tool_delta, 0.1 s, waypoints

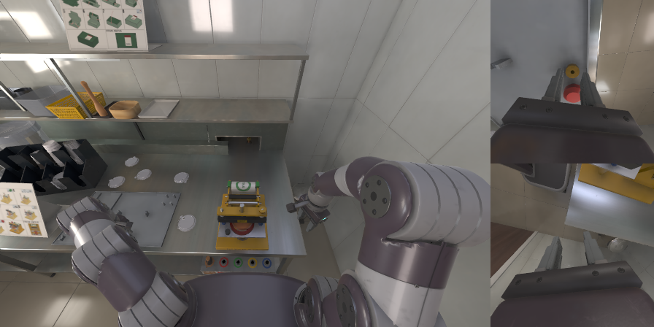R 229 588 292, 0 100 -1, -41 1 91, 43. L -597 826 340, 0 100 0, -29 0 -96, 34. Base. Camera 880, 0 69 72, 100 0 0

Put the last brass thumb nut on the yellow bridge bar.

R499500500500500498500 L500501525500499499500 B500500500
